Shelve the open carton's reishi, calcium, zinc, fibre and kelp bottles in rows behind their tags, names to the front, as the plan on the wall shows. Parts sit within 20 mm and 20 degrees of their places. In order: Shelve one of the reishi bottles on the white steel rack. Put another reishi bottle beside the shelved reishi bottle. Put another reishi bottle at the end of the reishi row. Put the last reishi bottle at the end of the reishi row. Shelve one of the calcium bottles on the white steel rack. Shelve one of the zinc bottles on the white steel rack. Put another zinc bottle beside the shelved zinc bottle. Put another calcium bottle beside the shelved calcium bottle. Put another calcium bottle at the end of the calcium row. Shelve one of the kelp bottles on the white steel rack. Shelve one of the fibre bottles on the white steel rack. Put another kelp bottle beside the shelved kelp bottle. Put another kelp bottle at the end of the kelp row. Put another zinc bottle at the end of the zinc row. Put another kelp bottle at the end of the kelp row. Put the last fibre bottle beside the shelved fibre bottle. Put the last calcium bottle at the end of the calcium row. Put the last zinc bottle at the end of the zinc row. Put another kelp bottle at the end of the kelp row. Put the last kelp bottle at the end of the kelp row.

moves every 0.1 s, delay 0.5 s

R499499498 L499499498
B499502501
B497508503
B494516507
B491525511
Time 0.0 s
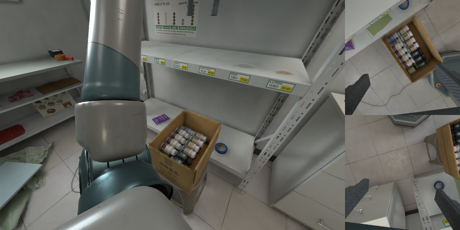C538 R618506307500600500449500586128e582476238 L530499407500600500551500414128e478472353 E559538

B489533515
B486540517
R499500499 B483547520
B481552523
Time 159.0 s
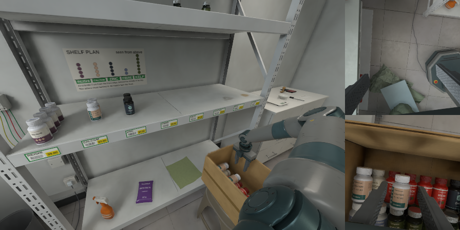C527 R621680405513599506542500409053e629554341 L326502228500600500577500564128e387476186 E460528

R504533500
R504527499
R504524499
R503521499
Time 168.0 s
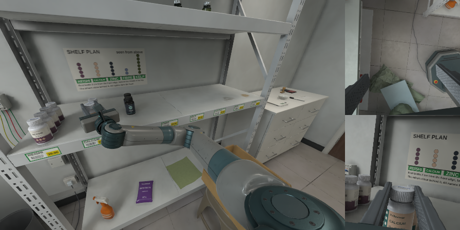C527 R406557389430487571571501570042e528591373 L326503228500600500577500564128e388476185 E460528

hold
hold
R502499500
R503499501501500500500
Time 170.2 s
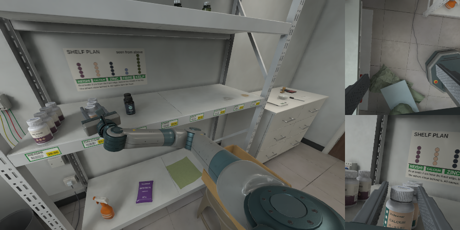C527 R407560389430486570571500571055e529593372 L326503228500600500577500564128e388476185 E460528

R569506526479502496500
R571509530477503495500
R571512531476505495500
R572512529476506494500
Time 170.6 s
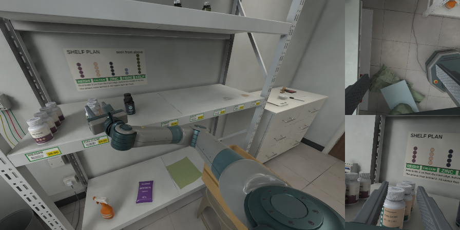C527 R418556385430491571571503571055e535591374 L326503228500600500577500564128e388476185 E460528

R572514526475508495508
R574514522475509495500
R575515516475510495500
R577516511476511495500
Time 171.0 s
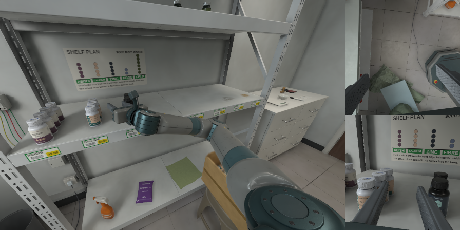C527 R439558393431510572572515567055e554584376 L326503228500600500577500564128e388476185 E460528

R578517506476512495500
R579518502477513496500
R579520498477514496500
R578524495478514497500
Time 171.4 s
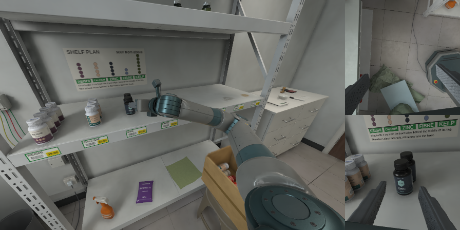C527 R461563401438532572579527555063e575576374 L326503228500600500577500564128e388476185 E460528

R576529493479514497500
R573534492480515497500
R570539492480515497500
R567545492481516498500
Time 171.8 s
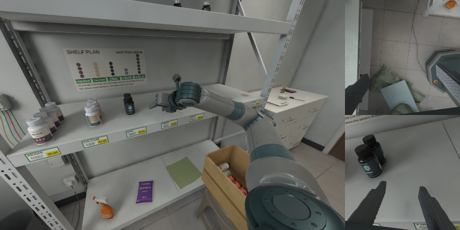C527 R486568404449553568586536537063e594569368 L326503228500600500577500564128e387476185 E460528

R565549494482516498500
R562552495483517498500
R560554496484517498500
R558555497484517499500
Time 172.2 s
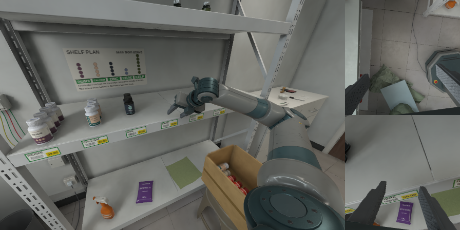C527 R509578402461569561591539514063e613562357 L326503228500600500577500564128e387476185 E460528

R556556498485517499500e518483474
R555557498485517499500
R554558497485517499500
R554559497485517499500
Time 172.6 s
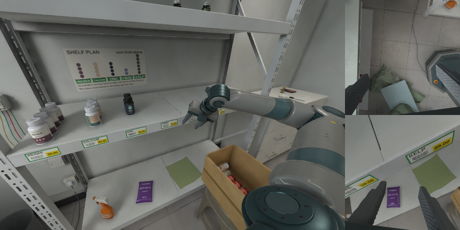C527 R529593401472581552592538491063e627553343 L326503228500600500577500564128e387476186 E460528

R554558497486517499500
R553559496486517499500
R552559496487517499500
R551559495487518500500
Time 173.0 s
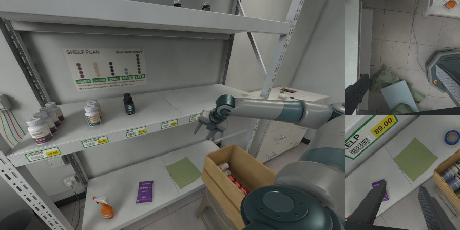C527 R546612401482589542589534468063e634547334 L326503228500600500577500564128e387476186 E460528

R550559495487518499500
R550559494488518499500
R549560494488517498500
R549561494489518498500
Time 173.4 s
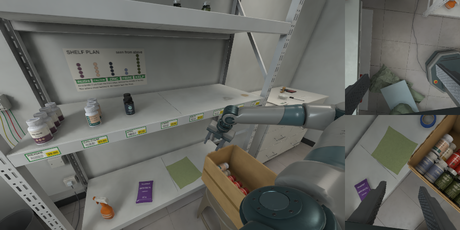C527 R563631400489595530581526447063e636543330 L326503228500600500577500564128e387476186 E460528

R547559494489517498500
R544556493490517498500
R539550494491515498500
R532541494493513498500
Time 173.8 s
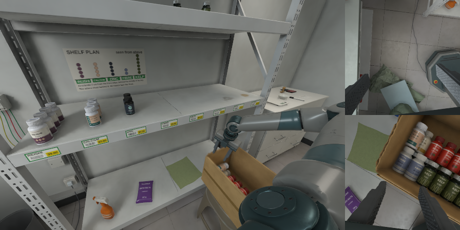C527 R579650399494598518569517429063e635544331 L326503228500600500577500564128e387476186 E460528

R524530496495510498500
R514518497
hold
hold
